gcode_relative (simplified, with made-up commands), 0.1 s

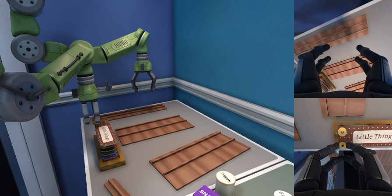R 232 83 97, 0 0 -100, 4 -100 0, 14, tips 19 -15 146, 18 14 146, -18 6 142, -18 -6 142. L 515 287 140, 0 0 -100, 94 -35 0, 67, tips 18 42 147, 18 -42 146, -18 -42 147, -18 42 147. Base. Camera 241 -589 386, 30 90 -31, 94 -33 -5

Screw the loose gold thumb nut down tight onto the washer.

T1 G91 G1 X1.3 Y3.6 Z0.0 A-0.1 B-0.4 C-11.5 S0.2
T1 M100 (middle) 0.0 0.7 1.0
T2 G91 G1 X0.0 Y0.0 Z0.0 A0.0 B0.0 C0.0 S67.6
